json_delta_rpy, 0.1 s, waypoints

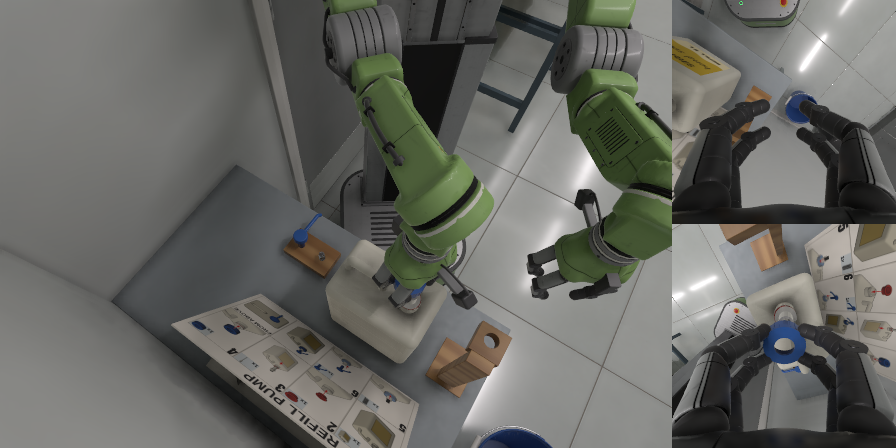R 492 -105 1042, -1 0 -100, 58 -81 0, 29, tips 19 -21 147, 18 23 146, -18 23 146, -18 -21 146. L 499 123 1030, 1 0 -100, 4 100 0, 32, tips 18 24 147, 18 -24 147, -18 -24 147, -18 24 147. Base. Camera 689 -198 1657, -43 -3 -90, 1 100 -4

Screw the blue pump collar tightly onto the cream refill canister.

{"right": {"position": {"x": 12.1, "y": 6.8, "z": -31.9}, "rotation": {"roll": 0.0, "pitch": -0.2, "yaw": 0.0}, "grip": 0.11, "thumb": {"thumb_x": -1.4, "thumb_y": 12.2, "thumb_z": -4.1}, "index": {"index_x": 2.0, "index_y": -17.0, "index_z": -6.0}, "middle": {"middle_x": 2.0, "middle_y": -16.0, "middle_z": -5.0}, "ring": {"ring_x": 2.0, "ring_y": 14.9, "ring_z": -5.2}}, "left": {"position": {"x": 0.4, "y": -0.4, "z": -0.1}, "rotation": {"roll": 0.1, "pitch": 0.0, "yaw": 0.0}, "grip": 0.26, "index": {"index_x": 0.0, "index_y": -0.1, "index_z": 0.6}, "middle": {"middle_x": 0.0, "middle_y": -0.3, "middle_z": 0.1}, "ring": {"ring_x": 0.0, "ring_y": 0.3, "ring_z": 0.1}}}
